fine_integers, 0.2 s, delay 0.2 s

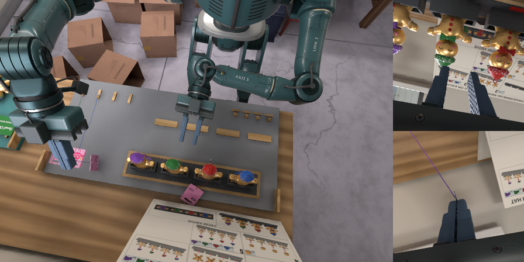R 686 -299 312, 59 12 -80, -7 99 9, 1. L 542 -77 155, 94 -7 -32, 7 100 -1, 28. Base. Camera 733 -22 746, -35 -6 -94, -17 98 1
68603,-29867,31219,-576,25005,1414,64,54240,-7707,15491,594,19011,-533,2765,0,0,0

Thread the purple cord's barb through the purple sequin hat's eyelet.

68693,-22760,26488,696,25912,2627,0,54716,-17046,17118,1507,17806,-1249,2765,-4,1,0
